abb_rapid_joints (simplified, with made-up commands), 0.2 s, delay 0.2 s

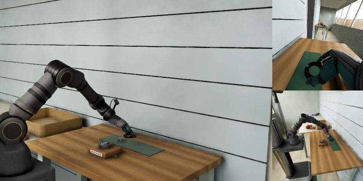R joints 21 38 33 95 101 -68 -9, 575 -101 64, 56 -18 -81, -32 -95 -1, 38, tips 12 5 105, 12 72 105, 5 38 52. Torso joints 539. Base. Camera -426 -1062 488, 73 67 -16, 68 -74 0
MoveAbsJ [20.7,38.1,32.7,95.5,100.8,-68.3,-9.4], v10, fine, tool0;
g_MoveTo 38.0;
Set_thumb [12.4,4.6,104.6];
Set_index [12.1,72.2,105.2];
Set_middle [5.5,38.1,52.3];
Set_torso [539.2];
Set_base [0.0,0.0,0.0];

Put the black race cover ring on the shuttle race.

MoveAbsJ [38.4,18.9,37.5,118.7,90.8,-34.8,-26.0], v500, fine, tool0;
g_MoveTo 22.5;
Set_thumb [13.7,27.0,102.3];
Set_index [13.8,50.6,102.2];
Set_middle [5.5,38.1,52.2];
Set_base [0.1,0.2,0.0];
